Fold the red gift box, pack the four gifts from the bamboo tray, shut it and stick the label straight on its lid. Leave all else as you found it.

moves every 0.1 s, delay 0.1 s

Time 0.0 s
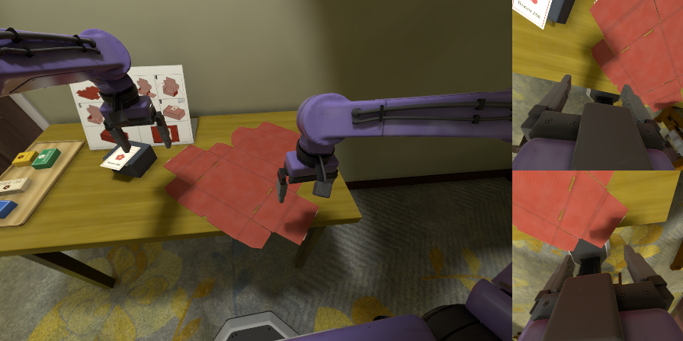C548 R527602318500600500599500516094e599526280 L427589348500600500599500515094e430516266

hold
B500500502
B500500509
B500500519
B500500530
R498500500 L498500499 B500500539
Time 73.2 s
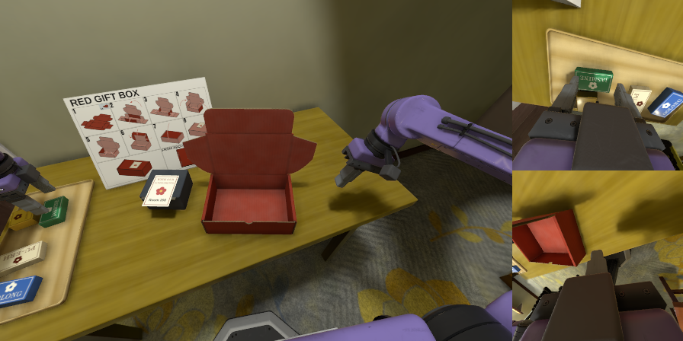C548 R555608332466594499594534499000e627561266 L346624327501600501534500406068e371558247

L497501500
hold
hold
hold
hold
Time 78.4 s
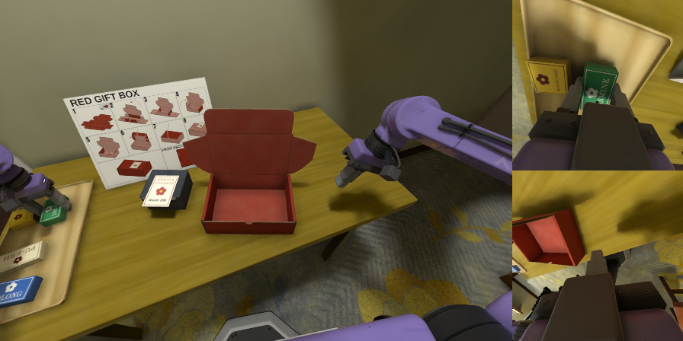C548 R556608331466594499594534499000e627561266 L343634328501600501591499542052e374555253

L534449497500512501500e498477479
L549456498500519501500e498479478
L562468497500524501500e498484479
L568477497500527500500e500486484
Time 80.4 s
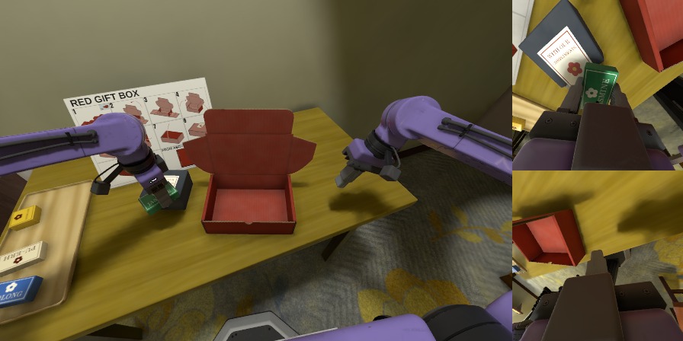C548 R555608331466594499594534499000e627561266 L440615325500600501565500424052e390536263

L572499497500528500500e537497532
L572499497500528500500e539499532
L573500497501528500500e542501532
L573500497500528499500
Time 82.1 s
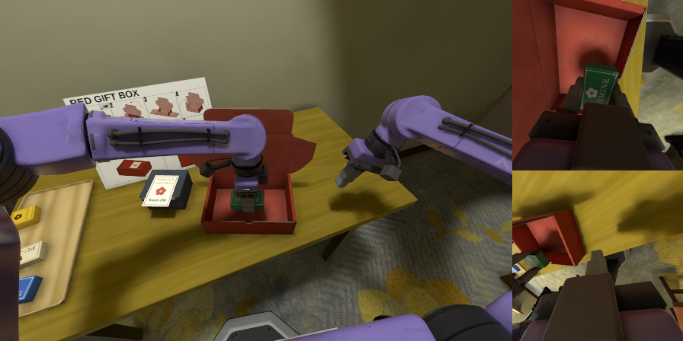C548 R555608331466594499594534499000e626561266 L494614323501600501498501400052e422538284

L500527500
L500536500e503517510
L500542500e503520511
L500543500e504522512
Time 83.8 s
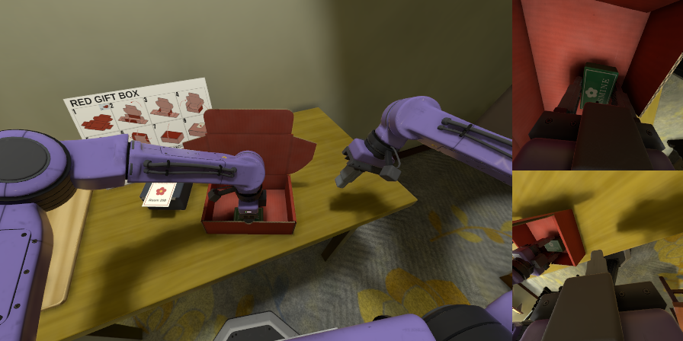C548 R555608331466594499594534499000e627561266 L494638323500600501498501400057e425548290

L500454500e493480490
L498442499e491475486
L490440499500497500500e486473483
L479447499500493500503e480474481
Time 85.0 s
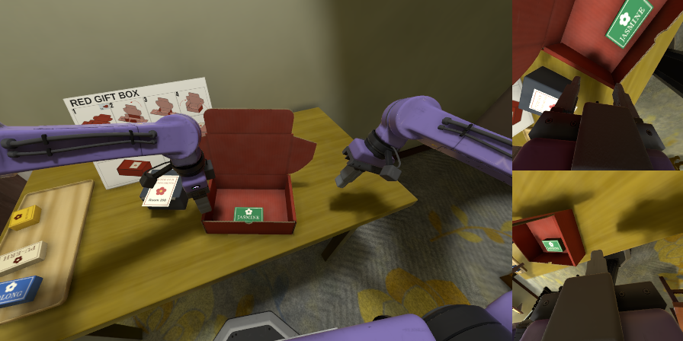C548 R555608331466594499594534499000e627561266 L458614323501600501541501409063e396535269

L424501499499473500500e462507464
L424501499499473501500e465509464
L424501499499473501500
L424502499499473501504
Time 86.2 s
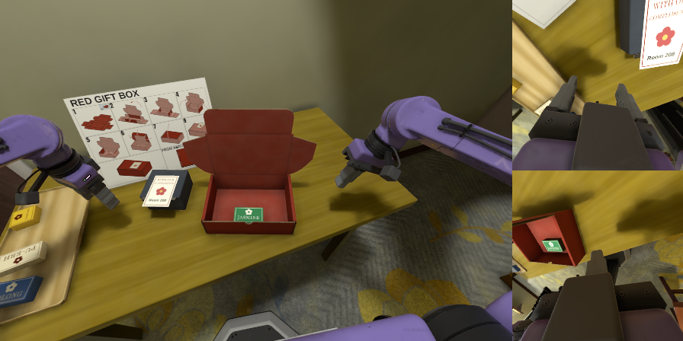C548 R555608331466594499594534499000e627561266 L390614322501600501595499470074e373546240

L423502500500473501500e494510492
L423503499500473501500e495511496
L423507499499473501500e497509501
L424510499500474501500
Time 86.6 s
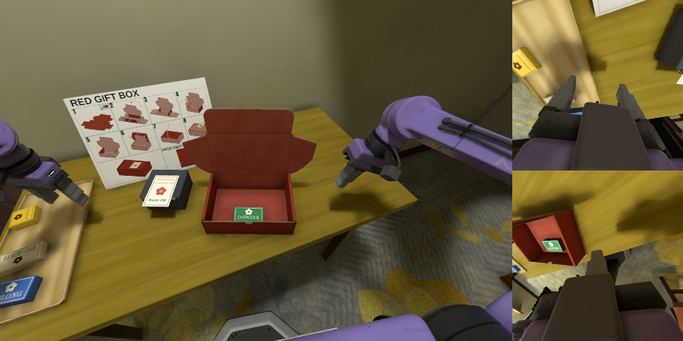C548 R555608331466594499594534499000e627561266 L367615322501600501600499498078e371549238

L424514499500474501500
L425517499500474501500
L425518500500474501500
L426519500500475501500
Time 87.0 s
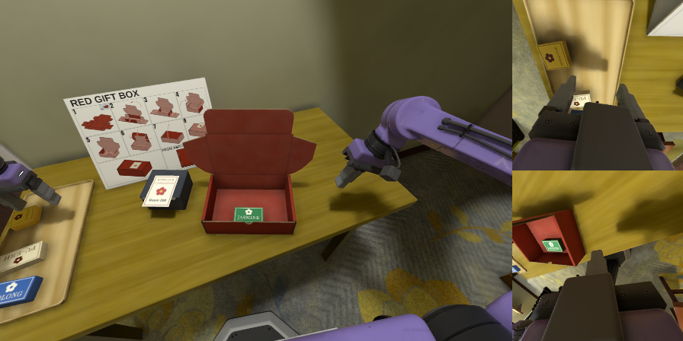C548 R555608331466594499594534499000e627561266 L345620322501600501597498525078e371552243

L434517500500477501500
L446514500500482501500
L465508501500488501500
L481504501
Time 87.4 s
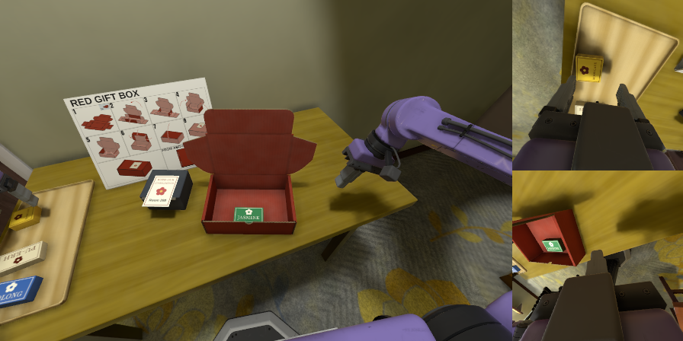C548 R556608331466594499594534499000e627561266 L327624321502600500590498544078e374557253

hold
hold
hold
hold
L499515502500499501497
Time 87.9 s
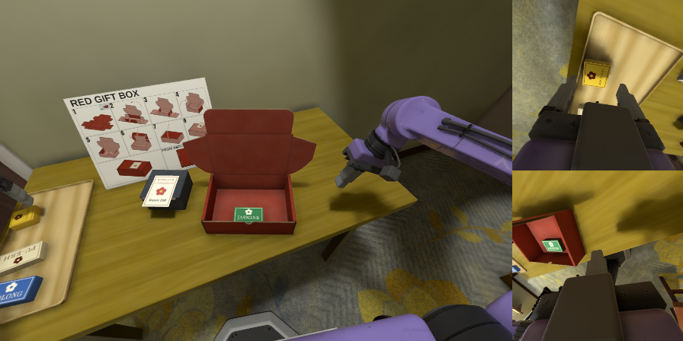C548 R555608331466594499594534499000e627561266 L325625322501600501589499546078e374558254

L500529503500498500500
L500535503500498500497
L500531502
L500525501500499500497
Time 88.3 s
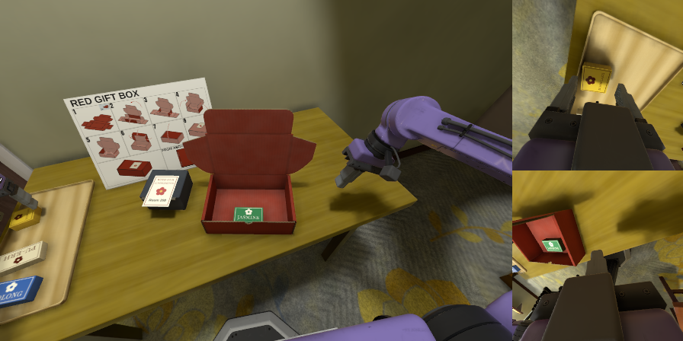C548 R555608331466594499594534499000e627561266 L325632322501600500588499548072e374561257

L501520500
L501514500
L500508500
hold
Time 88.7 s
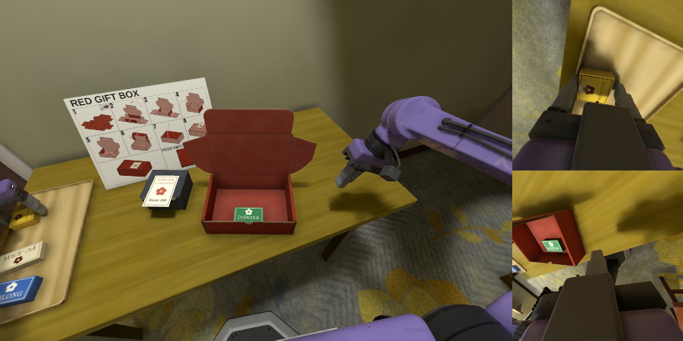C548 R555608331466594499594534499000e626561266 L325638323501600500587499548069e375563258

L500503500500500500497
hold
L500503500501500500497
hold
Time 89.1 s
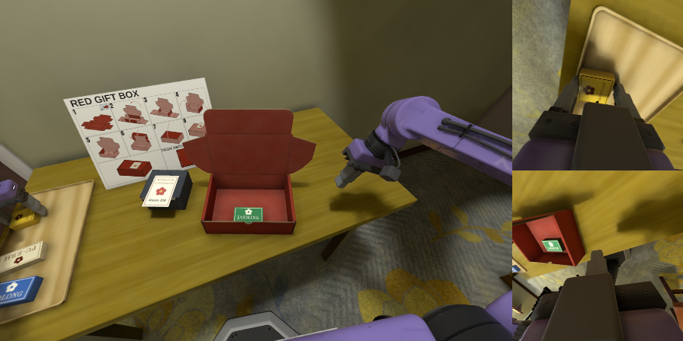C548 R555608332466594499594534499000e626561267 L325638323500600500587500548063e374563258

L500503500501500499497
hold
L499503500500500499497
hold
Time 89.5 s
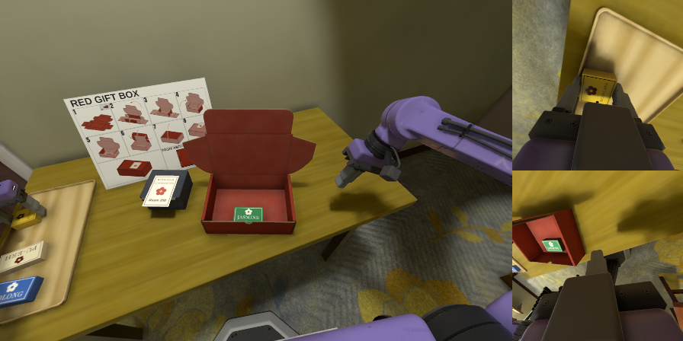C548 R555608332466594499594534499000e626561267 L325638323500600501587500549057e374563258

L500503500500500499497
hold
L500503500500500499497
Le498505497
hold
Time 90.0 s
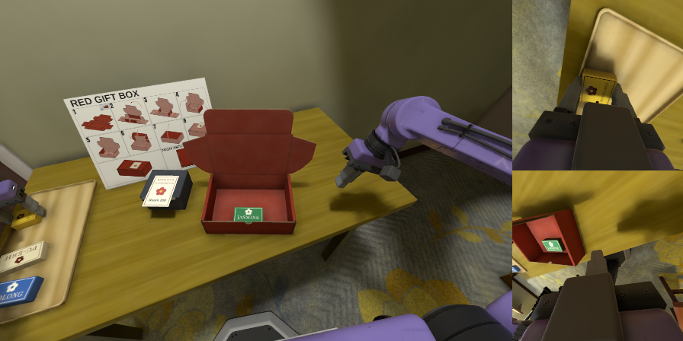C548 R555608332466594499594534499000e626561267 L325638323500600500587500549057e374563258

hold
L500503500501500500497
hold
hold
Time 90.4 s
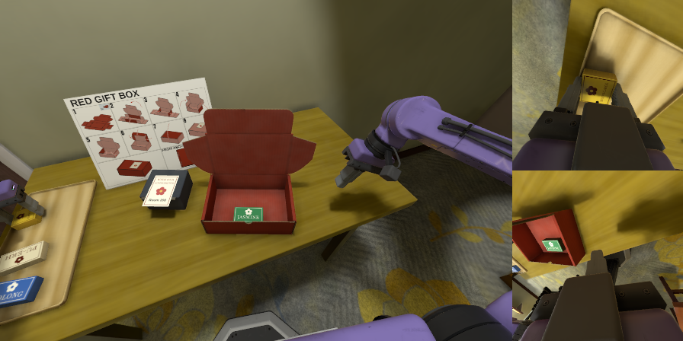C548 R555608332466594499594534499000e626561267 L325638323500600500587500549057e374564257

hold
L500503500500500499500
hold
hold
hold
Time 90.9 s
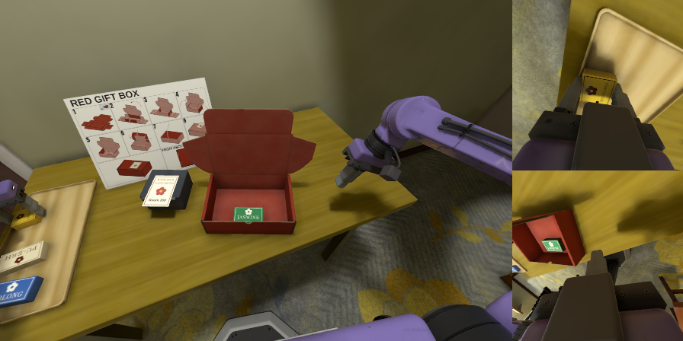C548 R555608332466594499594534499000e626561267 L325638322500600500587500549057e374564257

L499491501
L500478502
L505460504500501499500
L514449504
L531448505500503500500
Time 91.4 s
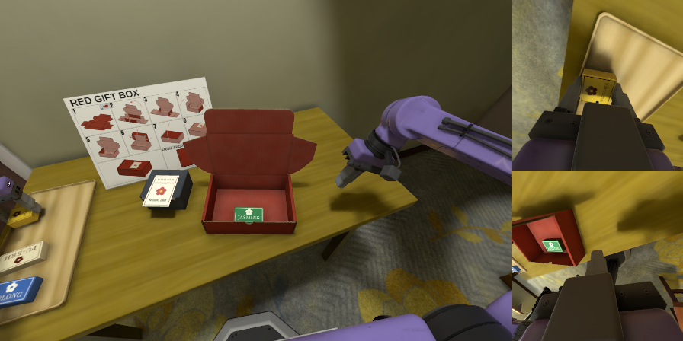C548 R556608331466594499594534499000e627561266 L326631323501600500588499548056e375560255

L546456505500504500500
L560467505500506500500
L568476505500506500500e497477474
L574484505500507500500
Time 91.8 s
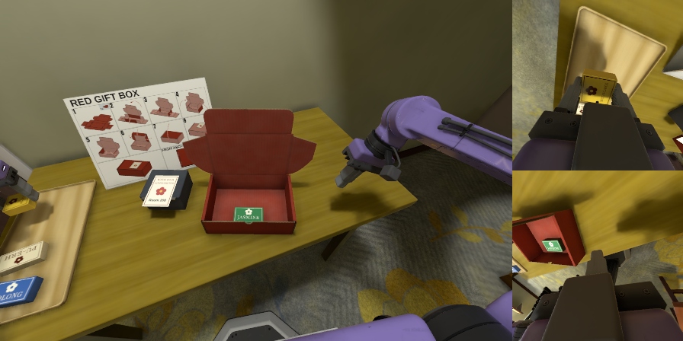C548 R556608331466594499594534499000e627561266 L339618325500600501590500544056e374550248

L576490505500507499500
L577495506500507499500
L577498506500507499500
L578499506500507499500e508485504
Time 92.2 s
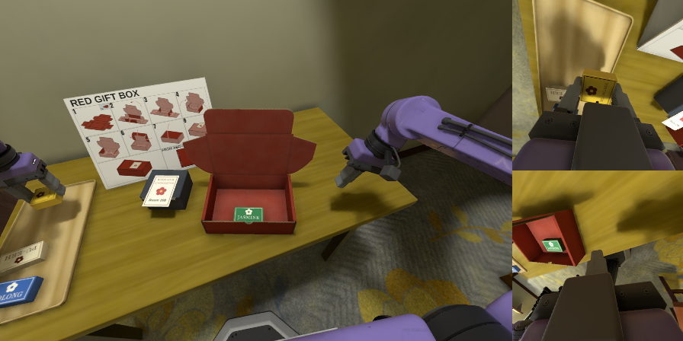C548 R555608331466594499594534499000e627561266 L361615327500600501593500538056e374545245

L578499506500507499500e510486508
L578499506500507500500e512486512
L578499506500507500500e515485516
L578500505500507500500e518484520
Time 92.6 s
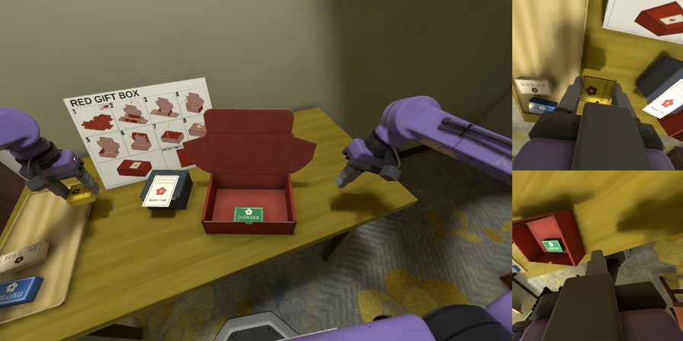C548 R555608331466594499594534499000e627561266 L384615329500600501595500531056e378540247

L578500505500507499500e521483523
L578500505500507499500e524483525
L578500506500507499500e527484528
L578500506500507499500e530486529
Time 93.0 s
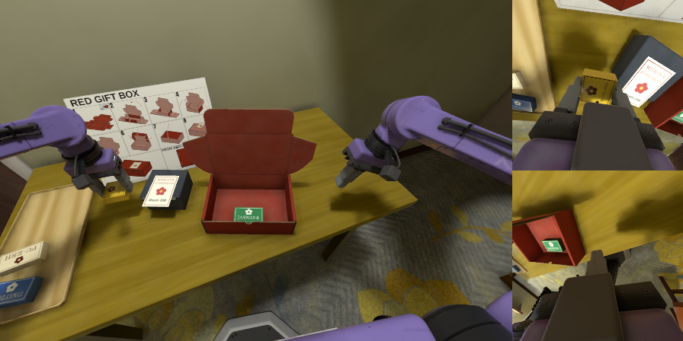C548 R555608331466594499594534499000e627561266 L407615331500600501597500524056e385535254

L578500506499506499500e533487530
L577499506500506499500e536489531
L577499506500507500500e538490531
L577500506500507500500e541492531
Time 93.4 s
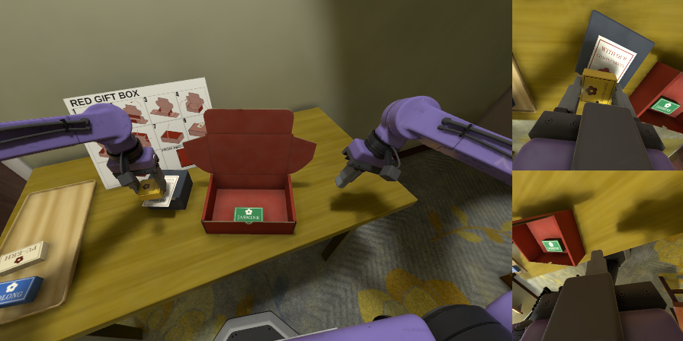C548 R555608331466594499594534499000e627561266 L431614333500600501598500518056e395531263

L578500506500507499500e543494530
L578500506500507499500e545497529
L578499506500507499500e547499528
L577499506500507499500e549502527
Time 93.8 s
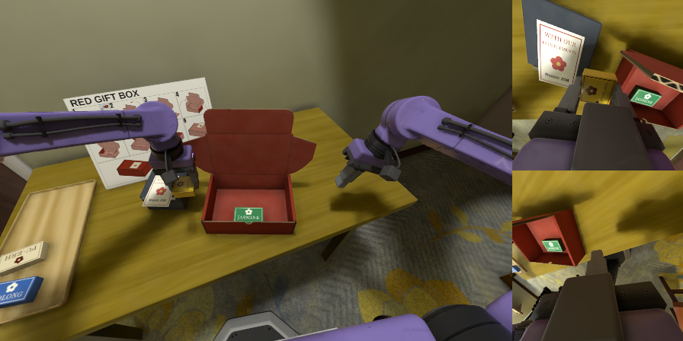C548 R555608331466594499594534499000e627561266 L454614335500600500599500510056e409530273

L577499506500507499500e552504525
L577500507500507499500e553507523
L576500506501507499500e554510521
L568499506501506500500e549511517
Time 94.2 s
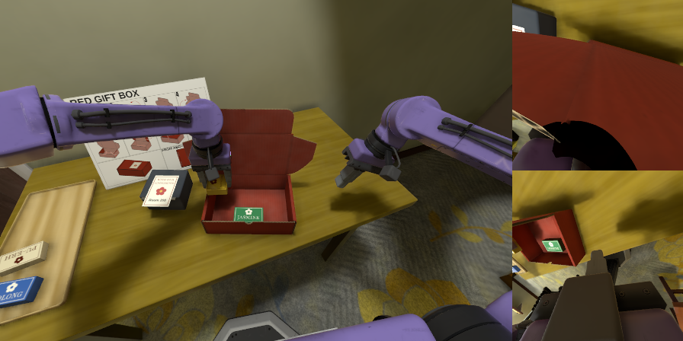C548 R555608331466594499594534499000e627561266 L477614337500600500600500503056e425531280

L556499504
L536499503500503499500
L519500502
L507500501500501499500
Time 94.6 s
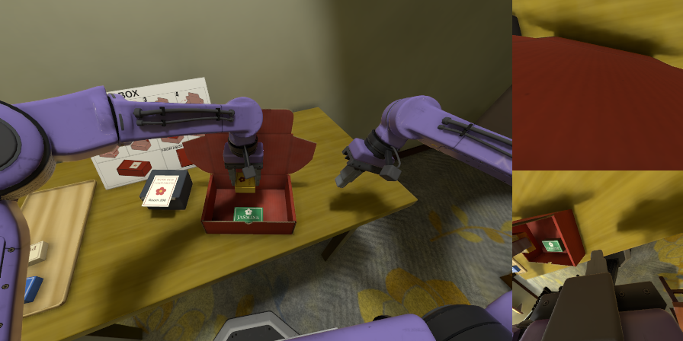C548 R555608331466594499594534499000e626561266 L493614338500600500600500498056e435534283

hold
hold
hold
L500510500
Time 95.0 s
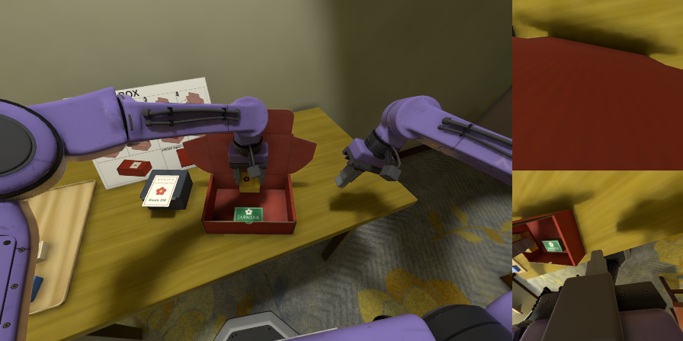C548 R555608331466594499594534499000e626561266 L494614338501600500600499498056e435534284

L500522501
L500539501
L500550502
L500550502e505523513
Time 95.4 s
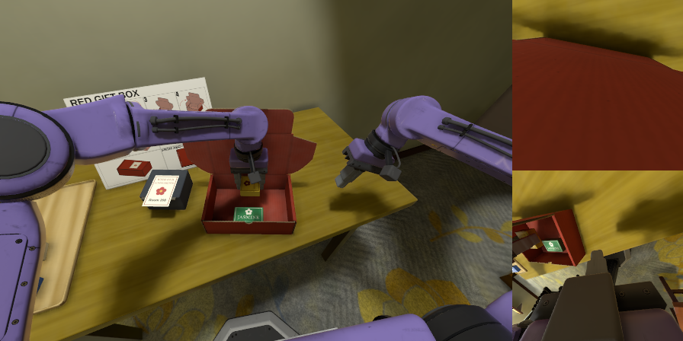C548 R555608331466594499594534499000e627561266 L495623339500600500600500498056e437538286

L500544502e504522512
L500531501
L500521500
L500513500
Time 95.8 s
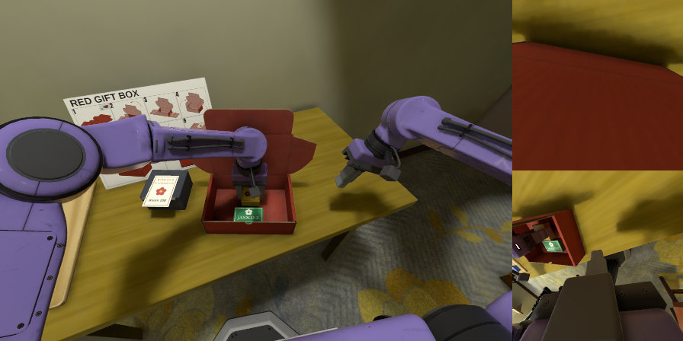C548 R555608331466594499594534499000e627561266 L495635339501600500600500498056e438544289

L500509500501500500505
hold
L500503500
L500501500500500500500
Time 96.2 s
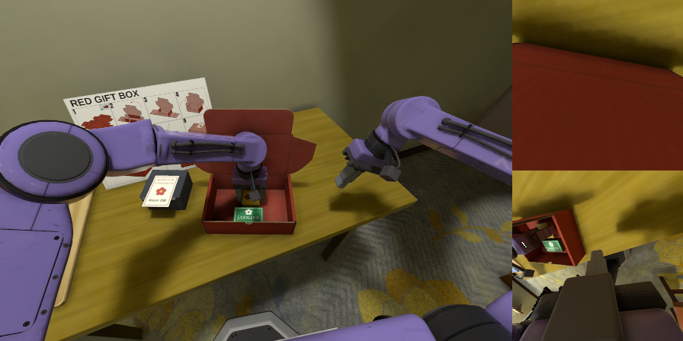C548 R555608331466594499594534499000e627561266 L495638339500600501600500498061e438544289

hold
L500500500
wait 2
L500488498
L499474496
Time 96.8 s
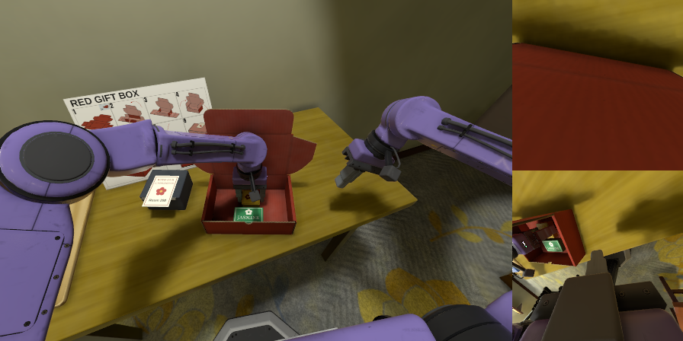C548 R555608331466594499594534499000e627561266 L495637339500600501600500498061e438544289

L499455494
L497443491e488472484
L490441489500502500500e481471482
L480449486500504500500
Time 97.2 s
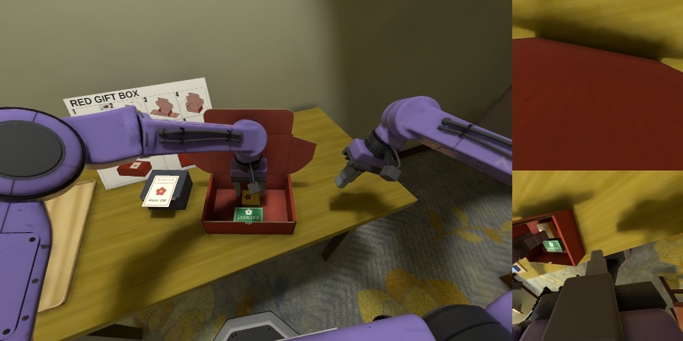C548 R555608331466594499594534499000e626561266 L494623337501600501600499498061e435536285

L461465484499508500500
L446481482499512500503
L434493480499514500500e440491478
L429499479500515500500e436497475
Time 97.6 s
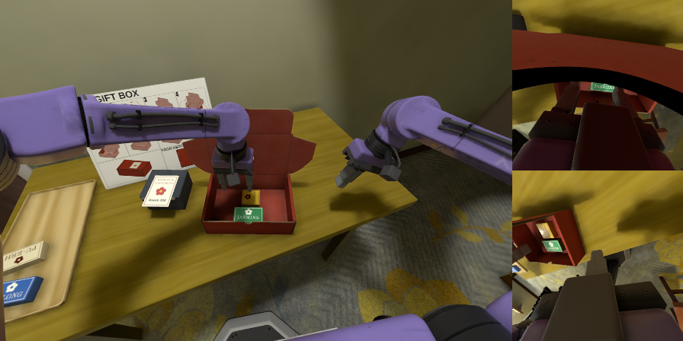C548 R555608331466594499594534499000e626561266 L481614332501600501599499488064e422530278

L428501478500515501500e435501472
L428501478500515501500e437505468
L427501478500516501500e439509465
L427501478499516501500e441512461
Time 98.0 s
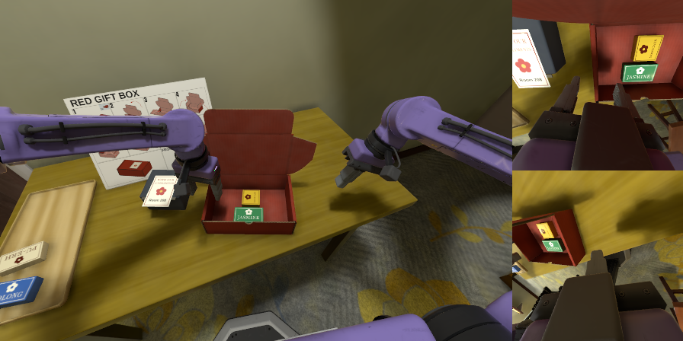C548 R555608331466594499594534499000e627561266 L459614326501600501596500472064e402531269

L427502478499516501503e444516458
L427502478499515501500e447520456
L427502478500515501500e449524453
L427501478500515501500e453528451
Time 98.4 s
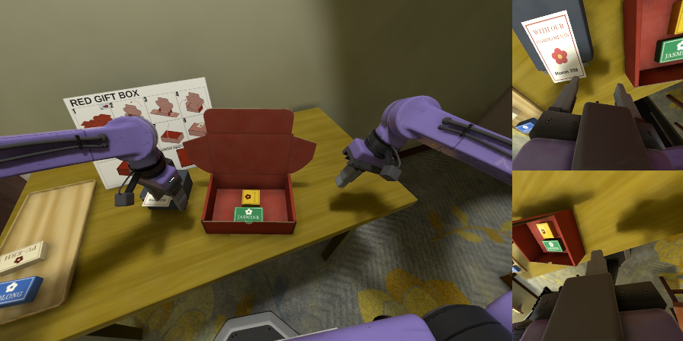C548 R555608331466594499594534499000e627561266 L437614320501600501590500457067e385536256

L427502478500516501500
L427502478499516501500
L427502478499516501503
L428502478499516501500
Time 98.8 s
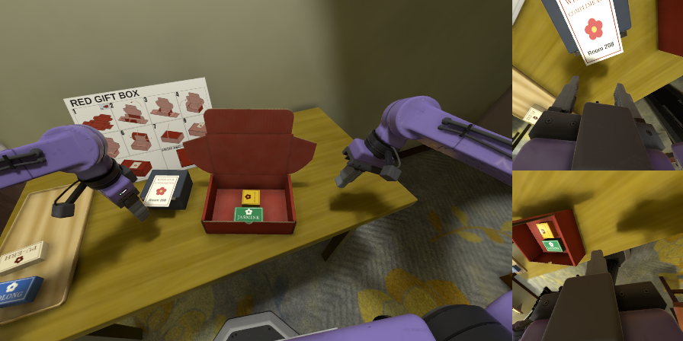C548 R555608331466594499594534499000e627561266 L415614313501600501582500443067e373546241

L427502478500516501500e476548452
L427502479500515501500e481551456
L427503478500515501500
L427504478499515501500
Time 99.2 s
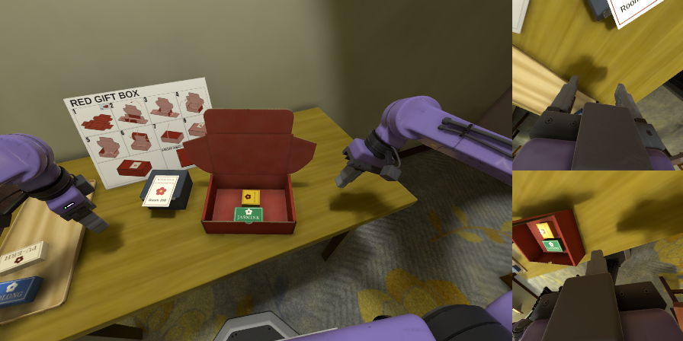C548 R555608331466594499594534499000e627561266 L393614307501600502572500430070e366561226

L427507479499515501500
L428510479499515501500
L428515479499515501500
L428518479500515501500e502532480
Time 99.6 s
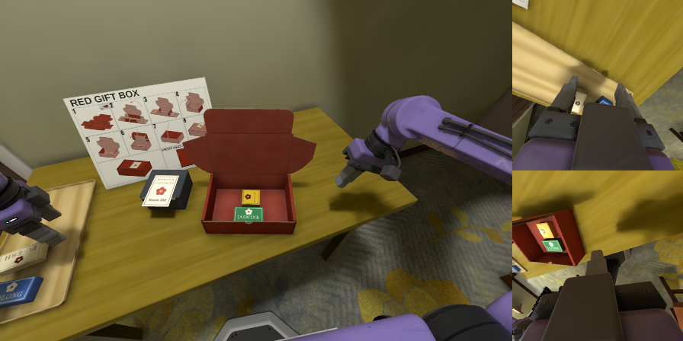C548 R555608331466594499594534499000e627561266 L372616301501600501560500420070e365575217

L428521478500515501500e503525484
L430521478499515501500e503519488
L437519481499513502500
L448516484499510502500
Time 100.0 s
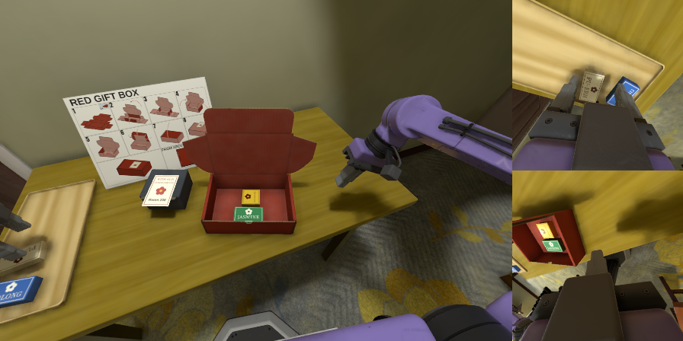C548 R555607332466594499594534499000e627561266 L351621294502600501547500412070e366582213

L466512489500507501500
hold
L492503497
hold
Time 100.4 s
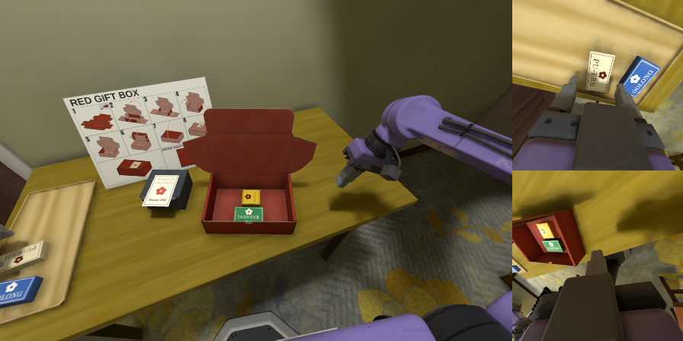C548 R555608331466594499594534499000e627561266 L343624292501600501541500409070e366584212

hold
hold
L502500497500492500500
L505500495500484500500
L508500492499477500500
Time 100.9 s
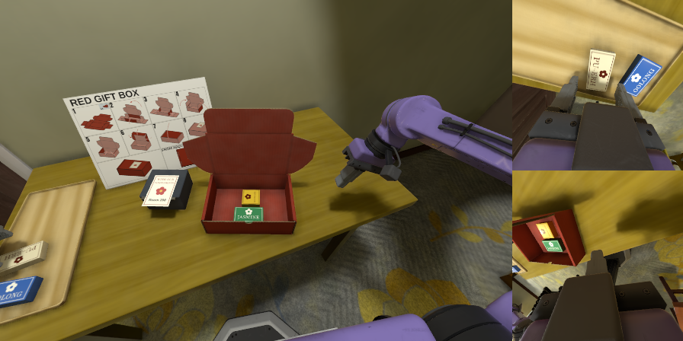C548 R555608331466594499594534499000e627561266 L343624291501600501544501410070e366584211

L509500491499474500500
L509499491499473500500
L509500491500472500500
L509500491500472500500
